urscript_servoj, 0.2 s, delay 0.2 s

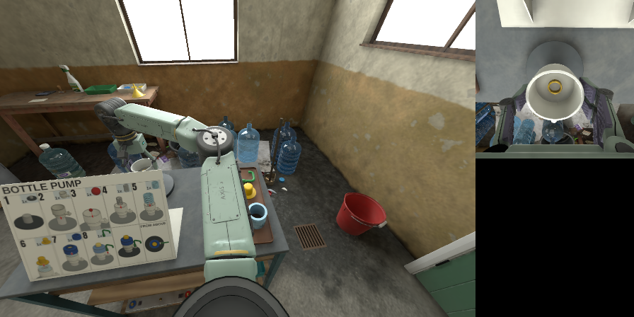R joints 3 101 -87 70 -81 97 -116, 751 332 136, 0 0 -100, -5 100 0, 82. Torso joints 610. Base. Camera 240 -8 589, 76 -7 -65, -10 -100 0
servoj([0.0510, 1.7550, -1.5196, 1.2133, -1.4187, 1.6853, -2.0168])
rq_move(80)
set_torso([0.610])
set_base([0.000, 0.000, 0.0000])

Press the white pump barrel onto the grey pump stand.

servoj([0.0531, 1.7263, -1.5377, 1.2273, -1.4365, 1.6547, -2.0089])
rq_move(106)
